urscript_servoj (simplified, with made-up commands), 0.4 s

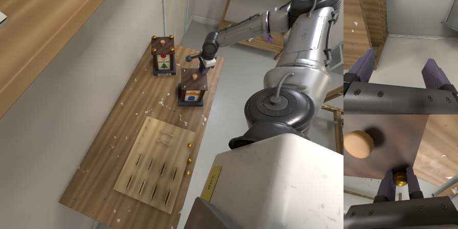R joints 55 98 -95 104 85 -51 141, 270 -609 218, -1 0 -100, 72 -70 0, 25. L joints 73 102 -100 123 78 -66 23, 279 518 287, 0 0 -100, 0 100 0, 94. Torso joints 611. Base. Head -62 68. Camera 186 -50 854, 17 -33 -93, -89 -46 0
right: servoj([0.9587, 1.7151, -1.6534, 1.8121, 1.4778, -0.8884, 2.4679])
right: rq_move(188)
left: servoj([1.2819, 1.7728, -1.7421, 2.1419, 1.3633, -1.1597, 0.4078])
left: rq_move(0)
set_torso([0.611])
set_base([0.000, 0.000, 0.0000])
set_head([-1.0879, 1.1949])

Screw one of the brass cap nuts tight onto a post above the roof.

right: servoj([0.9477, 1.7143, -1.6434, 1.8115, 1.4823, -0.8821, 2.7892])
right: rq_move(255)
